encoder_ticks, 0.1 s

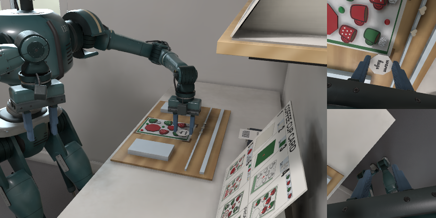R joints 79 61 -62 126 -83 108 -95, 350 -241 220, -1 0 -100, -34 -94 0, 45. L joints 64 50 -71 96 -107 90 -32, 478 260 55, 1 0 -100, 97 25 1, 47. Torso joints 381. Base. Camera 952 -687 588, -47 79 -39, 85 52 3
2948,2740,1341,3486,1107,3279,970,45,2777,2613,1238,3143,832,3073,1689,47,381,0,0,2048

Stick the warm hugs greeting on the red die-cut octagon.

2948,2740,1341,3487,1107,3279,971,45,2740,2701,1243,3279,839,3065,1741,42,381,0,0,2048
